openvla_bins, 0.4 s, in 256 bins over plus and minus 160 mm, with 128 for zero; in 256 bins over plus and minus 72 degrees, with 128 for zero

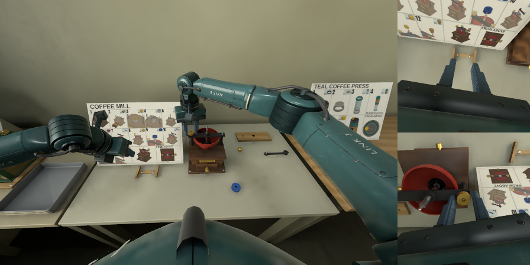R -33 -3 568, 0 75 66, -97 16 -18, 31. L -259 75 472, 3 36 93, 100 4 -5, 31. Base. Head -2 41. Camera 557, 0 -75 -66

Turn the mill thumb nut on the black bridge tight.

128 128 127 128 93 97 35 128 128 128 128 128 128 71 128 128 128 128 128
